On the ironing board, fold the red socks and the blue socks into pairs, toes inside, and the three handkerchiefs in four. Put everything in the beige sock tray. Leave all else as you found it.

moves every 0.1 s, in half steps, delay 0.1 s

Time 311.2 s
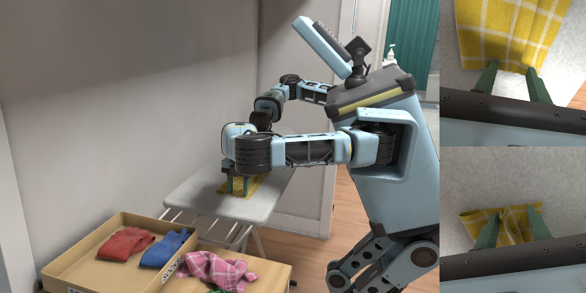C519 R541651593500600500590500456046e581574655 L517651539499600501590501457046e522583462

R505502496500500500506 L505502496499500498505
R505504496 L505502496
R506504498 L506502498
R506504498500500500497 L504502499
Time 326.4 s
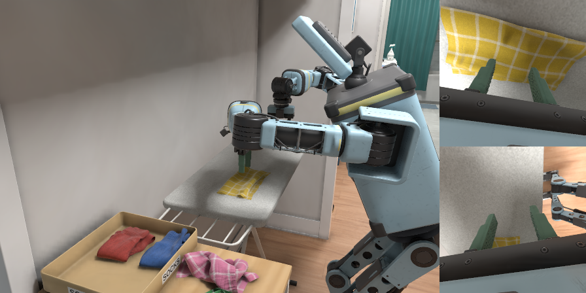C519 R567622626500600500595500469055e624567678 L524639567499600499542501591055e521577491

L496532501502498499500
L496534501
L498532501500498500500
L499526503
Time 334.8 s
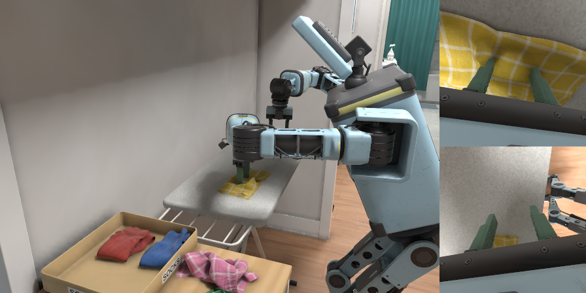C519 R564623625500600500598500480055e621567678 L523651567500600500541500591058e521585491

R484506490500480500500 L499488498
R483508486500478500500 L499488498
R481510485500476500500 L499488498500498500494
R480510483500472500500 L499490496
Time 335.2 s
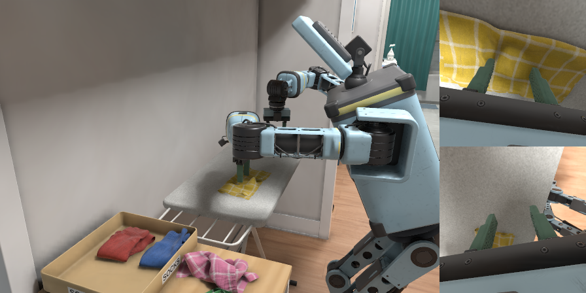C519 R561625623500600500600500494055e617567676 L523648567500600500541500591058e521584491

R479512479500470500500 L500492494500500500487
R476514478498468501500 L501492489
R476514476499466503500e468500485 L501492483500500500492
R475516474501464502500e465496484 L501494477
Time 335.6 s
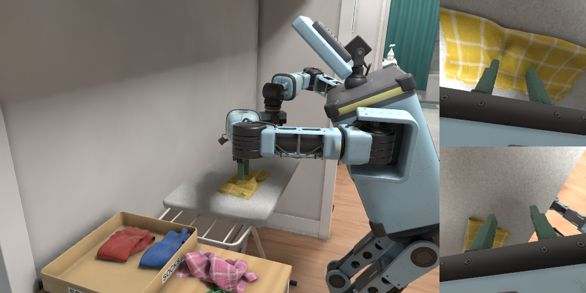C519 R555628618500600500598500521055e610568674 L523646565500600500540500591038e521583489

R475516472500464500500 L503494470500500500492
R474518470498464501500 L504494467
R473518469499464503497 L502496466500500500492
R473518469501464502500 L502496466
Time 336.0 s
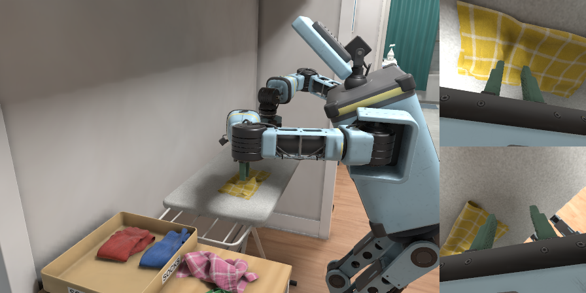C519 R550631611499600500588501547053e602568670 L524645558500600500540500592022e520582483

R474518470500466500500 L504498467500500500493
R476520470498468501500 L504498472e500490475
R478520471498470501500 L503500476500500500496
R479518473498472501500 L502502480
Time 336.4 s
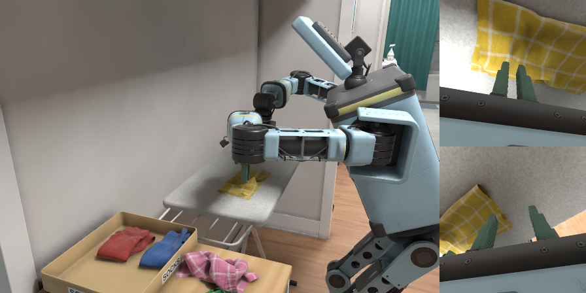C519 R544636605499600499573501568052e594570665 L524644552500600500540500592009e520581476

R477518474499474503500e472504477 L501506483
R480518475499476503500 L502510487
R482516476499480503500 L501514489500500500497
R487516479498482501500 L501518491
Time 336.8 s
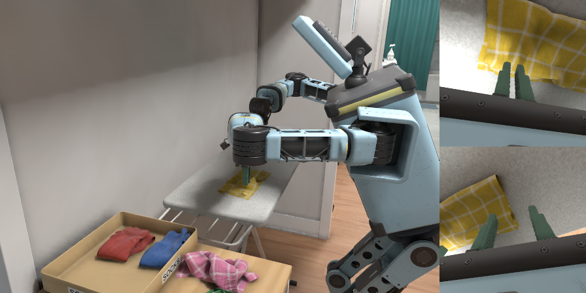C519 R539639599498600498559503581052e588572661 L525646548500600500540500592003e520581472

R488514481498484501500 L501516491500500500495
R489512485498486501500 L501514491
R489510485498488501500 L500512494
R489510487498490501500 L501512496
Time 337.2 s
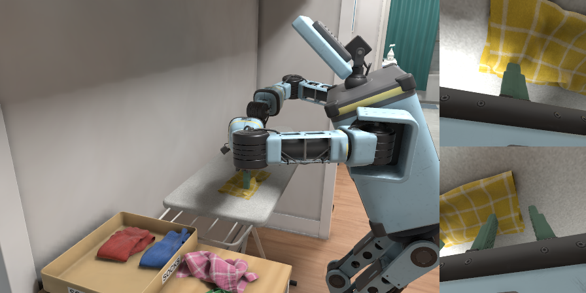C519 R537642595498600497548504587052e584574658 L525649546500600500540500592000e520583470

R493508490501492502500 L501512496
R496504495501494502500
R497502499500498500500
hold
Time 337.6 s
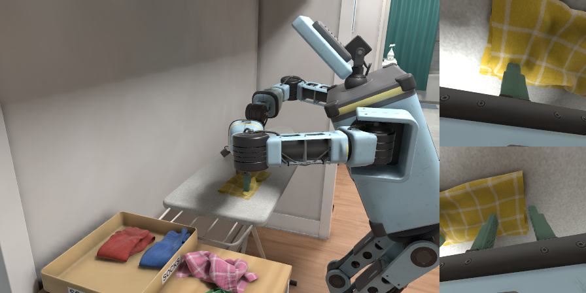C519 R535644593498600497544504590052e582575656 L525651546500600500540500592000e521584469

R500500500
R502502499
R506510498
R508520498
R510524497
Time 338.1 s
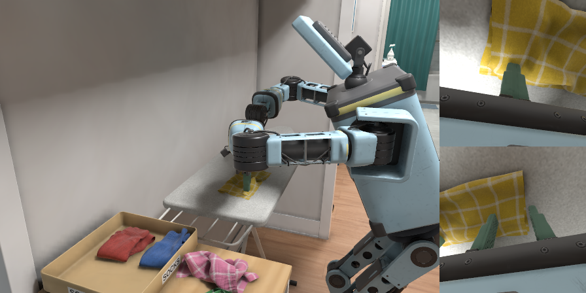C519 R536645593498600496544504590052e582576656 L525651546500600500540500592000e521584469

R509522495
R505514496
R502504499
hold
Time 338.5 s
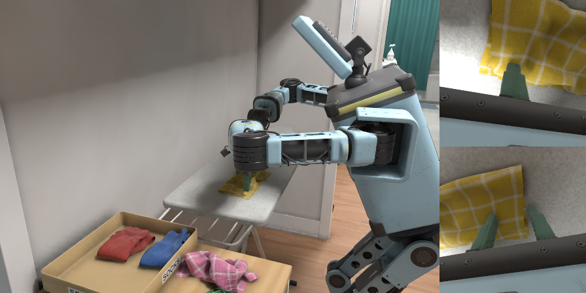C519 R537649592498600496544504590052e582578656 L525651546500600500540500592000e521584469

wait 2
L500502500
R500502500 L500504500
R500504500 L500506500
R500506500 L500506500
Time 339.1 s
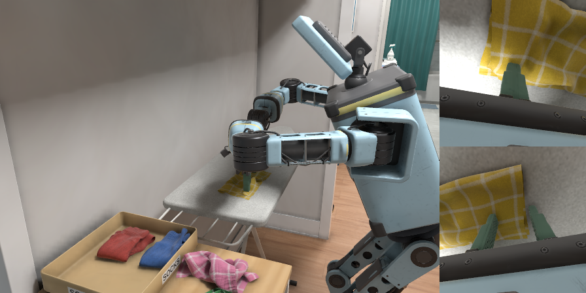C519 R537649592498600496544504590052e582578656 L525651546500600500540500592000e521584469

R500506500 L500504500
R500504500 L500504500
R500504500 L500506500
R500504500
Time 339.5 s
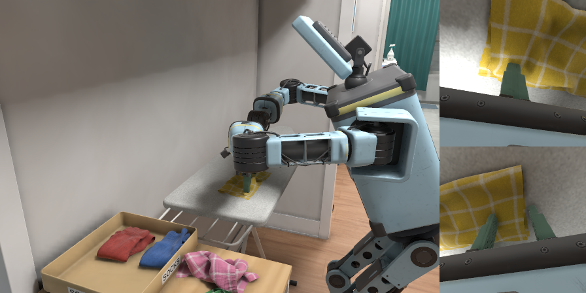C519 R537650592498600496544504590052e582579656 L525652546500600500540500592000e521585469

R500506500 L500506500
L499506498
R499504498 L499506496
R499506498 L496506493
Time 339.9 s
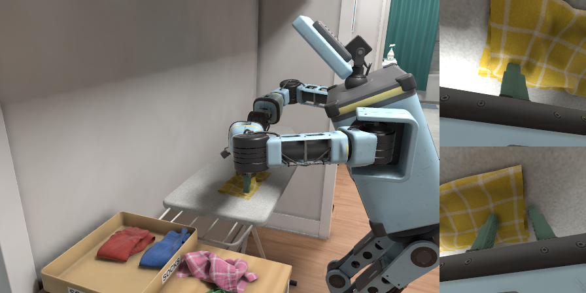C519 R537651592498600496544504590052e582579656 L525652546500600500540500592000e521585469

R498506501 L494504489
R498506501 L494504489
L495506491
R498504501 L495506491
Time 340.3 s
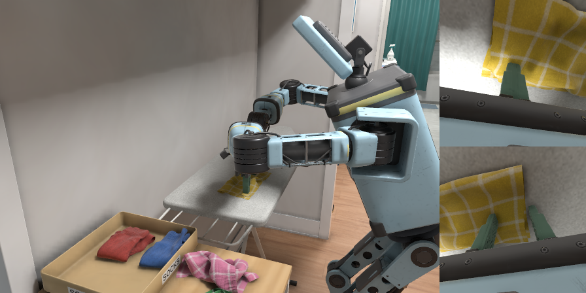C519 R537652592498600497544504590052e581580656 L524652544500600501540500592000e521585468

L494506489
L494504489
L494506489
L494506489
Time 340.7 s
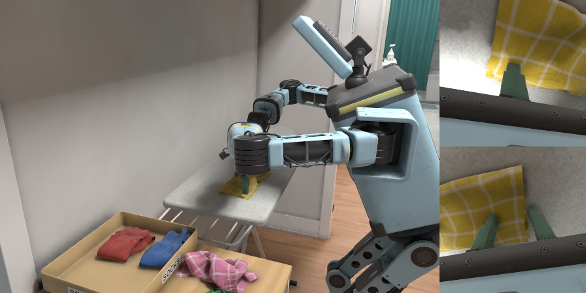C519 R537652592498600497544504590052e581580656 L524652543500600501540499592000e521585466

R498504501498500501500
hold
hold
R500506500500500500500
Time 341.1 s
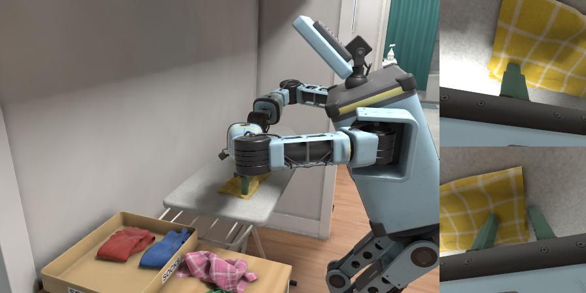C519 R537652592498600497544504590052e581580656 L523652542500600501540499592000e521585465

R500506500502500499500
R498506501501500497494
R497506497
R496504493498500501493
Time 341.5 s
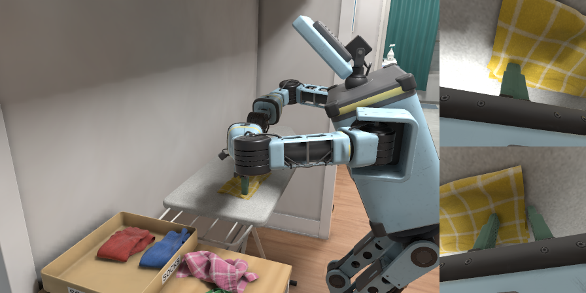C519 R537652592499600498544502590046e581579655 L523652542500600501540499592000e521585465

R496504493
R496506493500500500493
R495506491
R498506492498500501495
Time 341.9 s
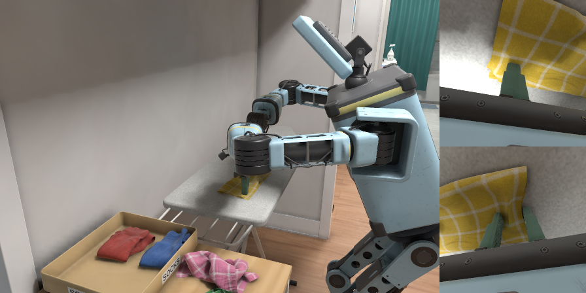C519 R537652591499600498544502590034e580580654 L523652542500600501540500592000e521585465

R498506492
hold
hold
hold
R499506496499498498495
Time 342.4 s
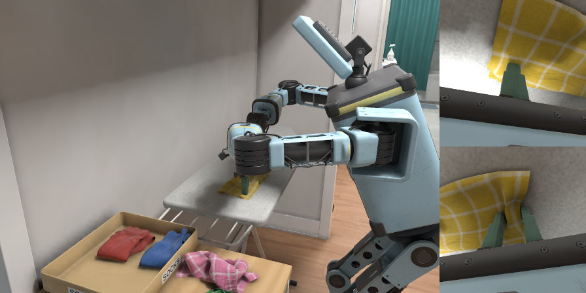C519 R536652590498600498544503590029e580580654 L523652542500600501540500592000e521585465

R498506492
R498506494500500500494
R496506493498500501500
R496506495498500501494
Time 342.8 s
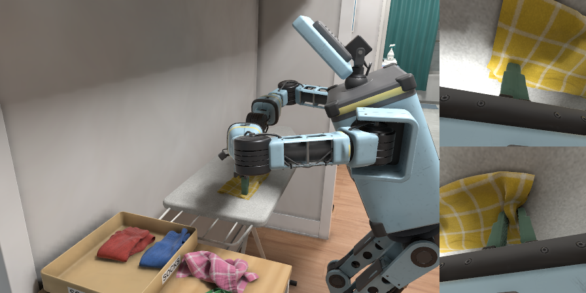C519 R536652589498600497544503590019e579580653 L523652542500600501540499592000e521585465

R498506492
R498506492500500500495
R496506493
R496506493497500499500
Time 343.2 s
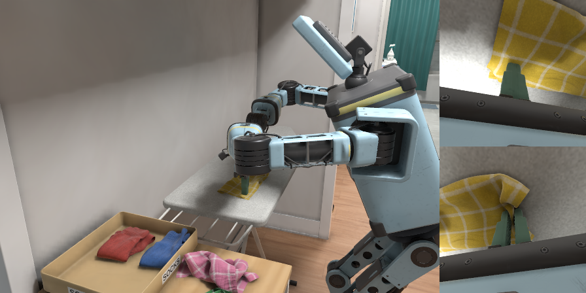C519 R535652588498600496544504590008e579580653 L523652542500600501540500592000e521585465

R496504493
hold
R499506496
hold
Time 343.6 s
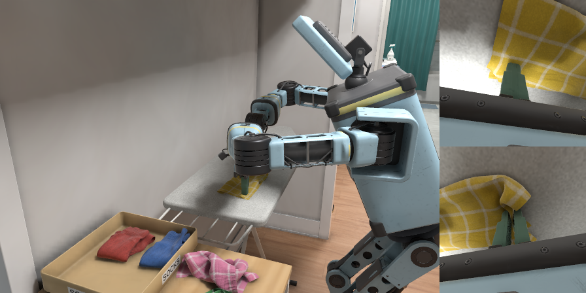C519 R535652587498600495544505590007e578580652 L523652542500600501540500592000e521585465

R499506498500500500500
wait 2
R496496493 L499496496
R494484487 L498486492498500501510
R493474483502500499495 L495478491498500501507
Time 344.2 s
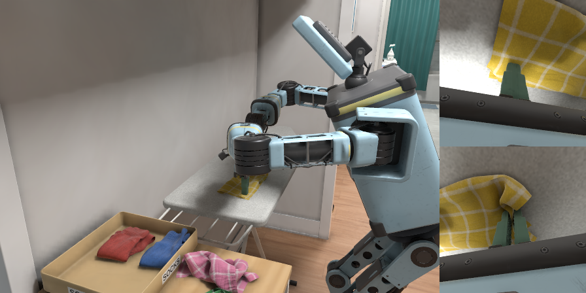C519 R535651587498600496544505590006e578580652 L523652541500600500540500592000e521585465

R493470483 L497474490500500500508
R492470482501500497500 L496470487
R490472480501500497500 L494468481497502499507
R489472478504498499500 L492466467
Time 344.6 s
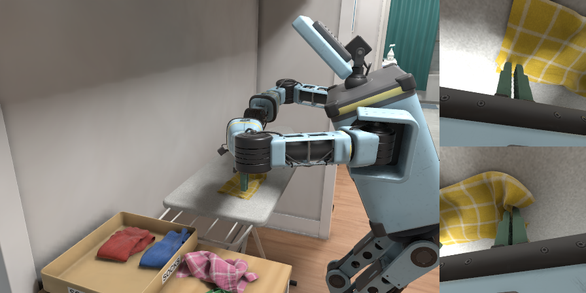C519 R533645583499600497544503590003e575577649 L522646539500600500540500592006e522582462

R490472476506498498500 L487462454500500500507
R487472473507500496500 L485460440
R487476471507500496500 L484460430500500500507
R487480471508500498500 L484462423e528482430
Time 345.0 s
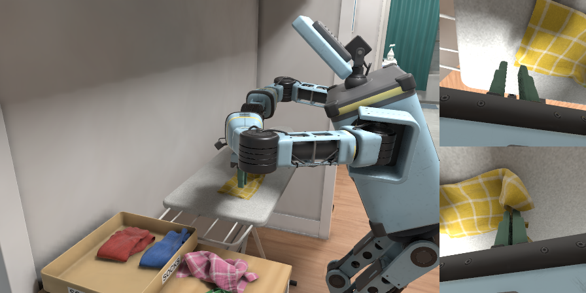C519 R531640578500600500543500590003e571574642 L520639531500600499541501591019e524579453

R487484471509500495500 L487466420500500500508e534480428
R486488469509498495500 L490468415
R483490466510498497500 L489468411498500501505
R482498464510500497500 L488474409
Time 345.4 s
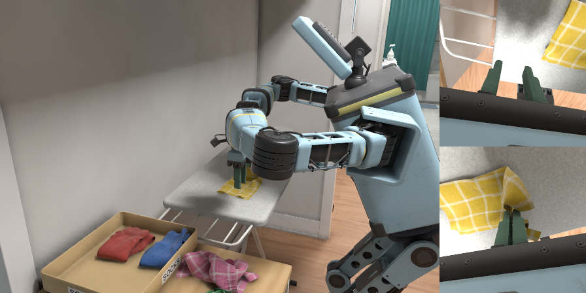C519 R527635571504600507543492590003e566571632 L516630511500600500541500591034e532575436

R482504462509500495500 L484478411500500500505
R484510461509498495500 L484482417
R483512459509498495500 L486484423497500499504
R480520458510500497500 L490488434
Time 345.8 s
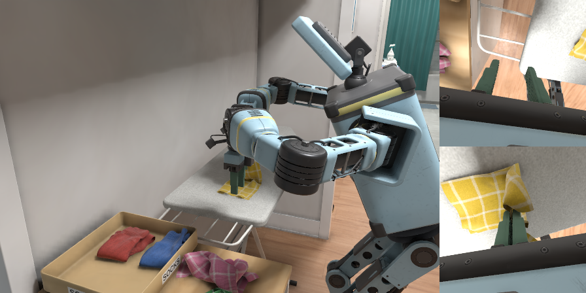C519 R523635562507599514542484589003e561572619 L513625492500600500541500591044e543576421

R479530459510500497500 L491490444
R482534462507500496500 L494494460
R487534471505500496500 L497496471
R491532478504500499500 L498498482
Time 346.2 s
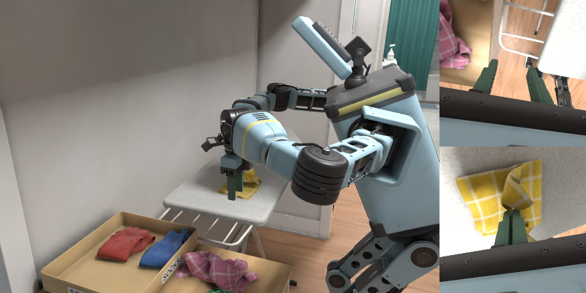C519 R519641553510597521541477588003e558576604 L512622479500600499541501591048e550577414

R493530483 L500500487
R494528487502498499500 L502500493
R495524491 L503500495
R498514494
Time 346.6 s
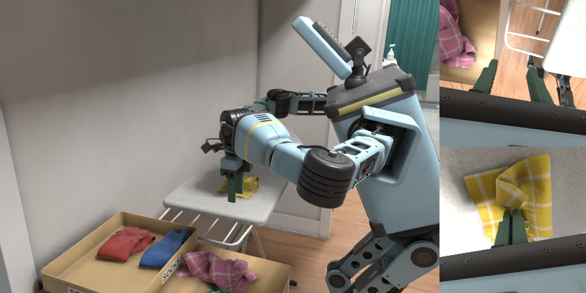C519 R517648549511597523541475588003e558581597 L512622476500600499541501591048e552578412

hold
hold
hold
hold
R499502498498500501510
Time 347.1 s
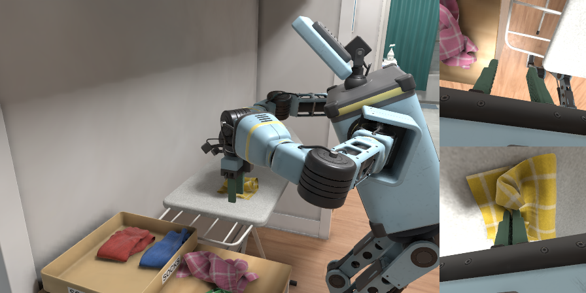C519 R517649549511597523540474588003e558582595 L512622476500600499541501591048e552578412

R499502496496502501512
R498500494494502502500
R496498493495500504507
R496498493495500504500
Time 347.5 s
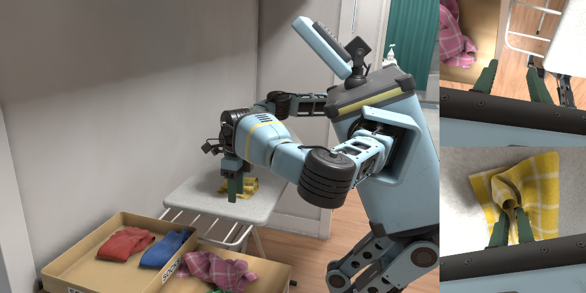C519 R516649548510597521541477588015e558582596 L512622476500600499541501591048e552578412

R498500492494500502500
R495502491491500505500
R494504487485500507500
R493504485485500507500
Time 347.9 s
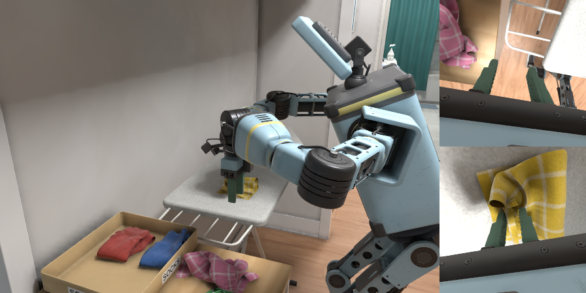C519 R515649546506599514542484589022e558582598 L512622476500600499541501591048e552578412

R493502485485500507500
R493502485485500507500e502498520
R491504486485502507500e501498516
R491502484489502506500
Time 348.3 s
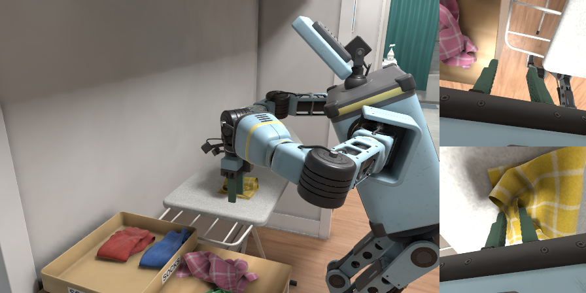C519 R514650542501600503542497591022e558583602 L512622476500600499541501591048e552578412

R492502482492500502500
R491500480494500502500
R490502480495500504500
R491502480495500504500
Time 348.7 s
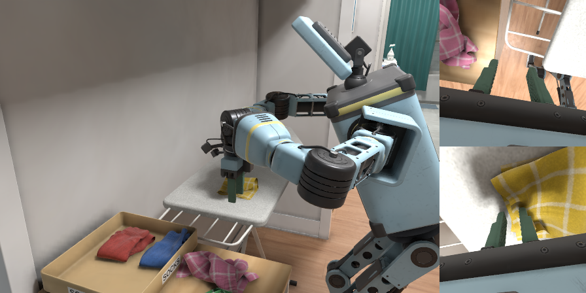C519 R512650538499600497543503590022e558583601 L512622476500600499541501591048e552578412

R492502482494500502500
R492502482494500502500
R492498482494500502500
R493480485
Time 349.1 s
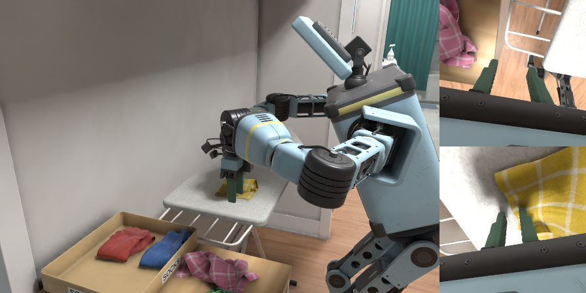C519 R510651534497600493542507590022e558584599 L512622476500600499541501591048e552578412

R495462491
R497450497
R499454498
R499472498
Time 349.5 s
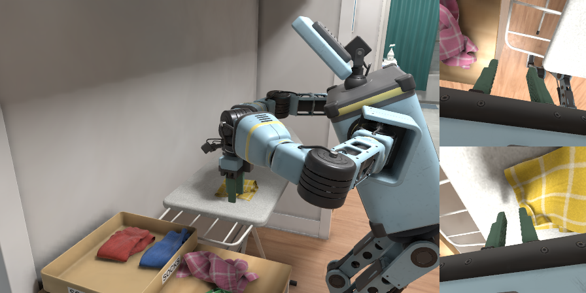C519 R509642532497600492542509590022e558581597 L512622476500600499541501591048e552578412

hold
hold
hold
R505494509
R510488518503504501500
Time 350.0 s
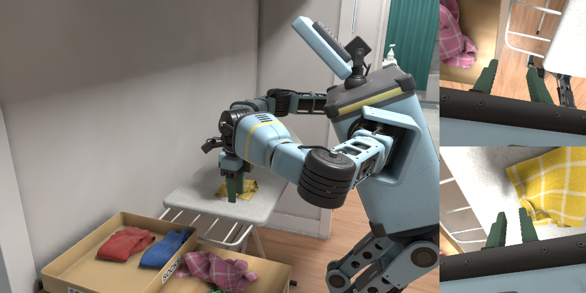C519 R509640532497600492543508590022e558579597 L512622476500600499541501591048e552578412

R511484522502506499500 L501500502503500501500
R512486525502506499500 L501500504
R515484529502506499500 L499500504
R517480533502506499503 L500500506e495490504
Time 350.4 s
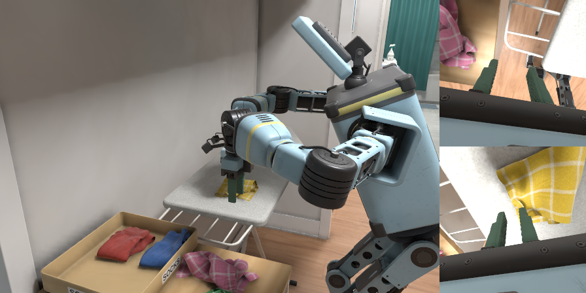C519 R511637536496600493546507589022e558577603 L512622476500600500541500591048e553578412

R520480538503506497500 L500502508
R523480541503508497500 L502502512
R527480546504512499500 L500502515
R530480556504514499504 L502502520
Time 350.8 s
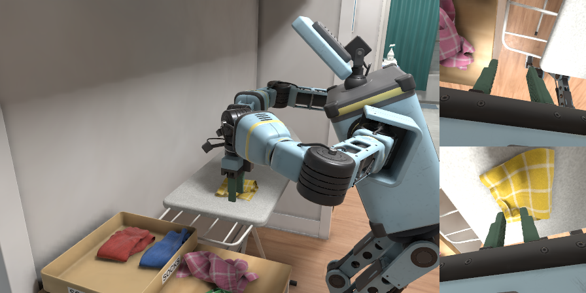C519 R516633544497600495551505586025e560573612 L512622478500600500541500591048e552577413

R534482563503520497500 L503504530
R536484568501526497503 L504506545
R540486573501528497500e532476574 L503510564498502501500
R543486577501530497504 L506512580
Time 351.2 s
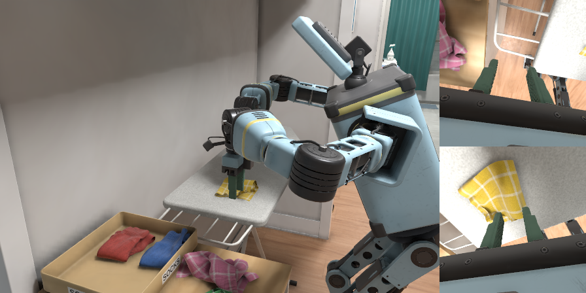C519 R522629556498600498561503579032e564569626 L512623483500600500541500591048e547576417

R544486580501532497500 L509514594498502501500
R545488584503532497504 L509518602
R547490584503532497500 L510518604499502503500e444492587
R547492582501532497503 L510520599e450494589
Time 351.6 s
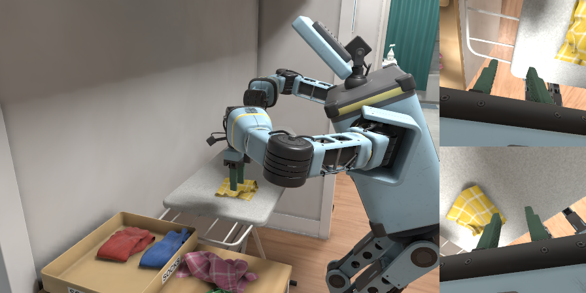C519 R533626576499600499580502560040e573565643 L514626505499600498542502591048e535575432

R547492582502534499500 L511518593498504501500e458496587
R546494578502532499503 L511520587e466498584
R544492572502530499500 L509518581501504502500
R543494568499530498503 L509520575
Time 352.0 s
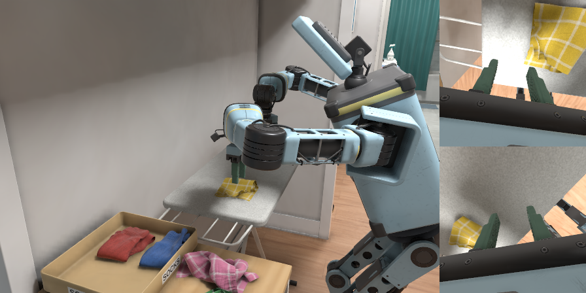C519 R544624594499600500592501538046e587564658 L516631526498600496544504590048e525574451

R539494563499528498500 L509520568498502501500
R535496558500524500503e561502540 L508518565498502501500
R533498552502522499500e556498533 L507516556498502501500
R530496547502520499500 L506516551
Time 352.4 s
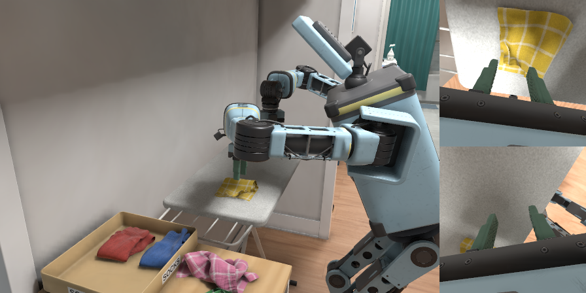C519 R552623608499600500598501518052e601565669 L518635541498600495546505589048e521575467

R525496540499518498500 L506514544501502502500
R522498535500514500500 L504510541501502502500
R518500530502512499500 L505512534500502500500
R517500526502512499503 L505510530500502500500e501502529
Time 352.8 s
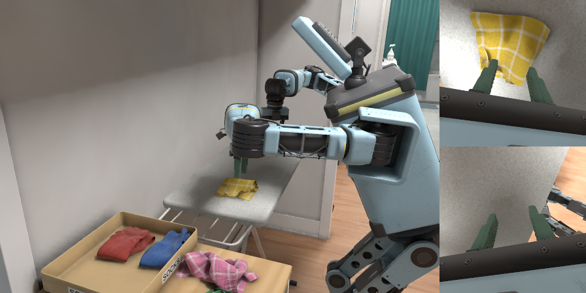C519 R558622617499600500600501504052e611566674 L520638552497600495547506588048e520578478

R515500522500510500500 L504510526e501498531
R512500519500508500500 L503508522
R508500512 L502504514
R503498503500502500500 L499500504
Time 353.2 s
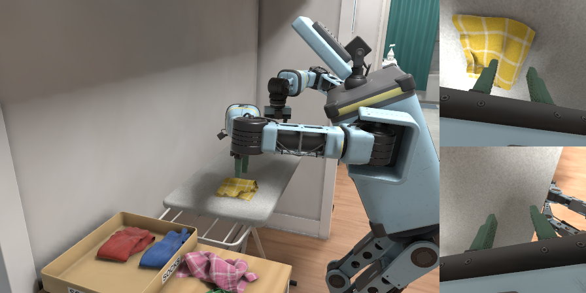C519 R562622622499600500600501496055e617567676 L521640558497600494548506588048e520578484

hold
hold
L496502493500500500491
L491504484502500499476
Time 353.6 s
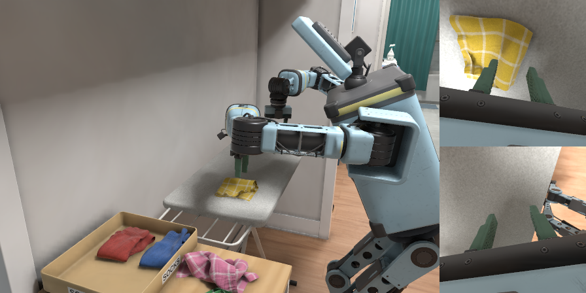C519 R562622623499600500600501495055e618567677 L520640558497600495548506588048e520578484

L486506475504502499500
L482506470503502497483
L482508470503500497500
L482508470505500496489
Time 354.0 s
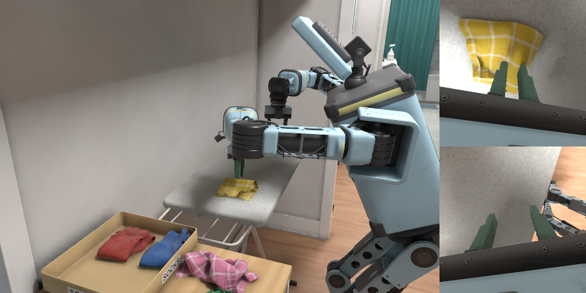C519 R562622623499600500600501495055e618567677 L518642553498600497549504587011e520579479

L486506475
L490506480502500499500
L496510487
L499516490
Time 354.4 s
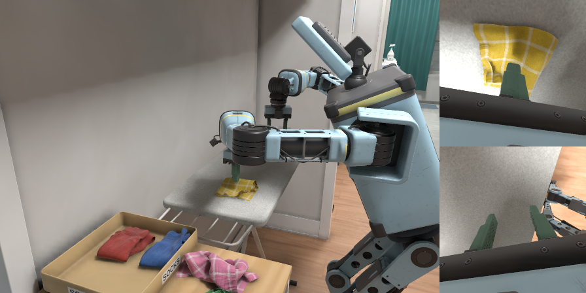C519 R562622623499600500600501495055e618567677 L514643548500600499549501587000e520581472

L501524489
L502528487
L500524487
L501518489e501502491
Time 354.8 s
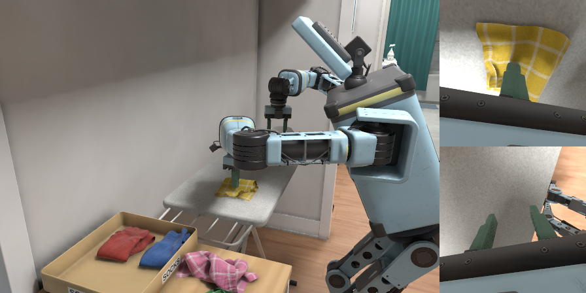C519 R562622623499600500600501495055e618567677 L515647546500600499549501587000e520584469

L505510490
L507504489
L510502484
L512500479
